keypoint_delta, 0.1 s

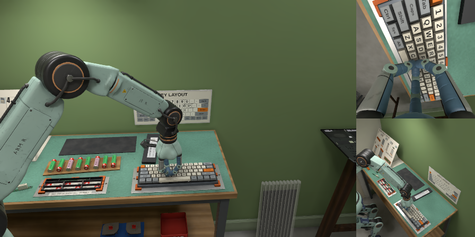R -30 668 748, 0 100 0, 65 0 76, 0, tips 0 -7 146, 6 3 146, -6 3 146. Base. Camera 716, 0 50 86, 100 -1 0

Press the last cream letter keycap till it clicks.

R500508500499500499499500499t500504498i494497497m507496497
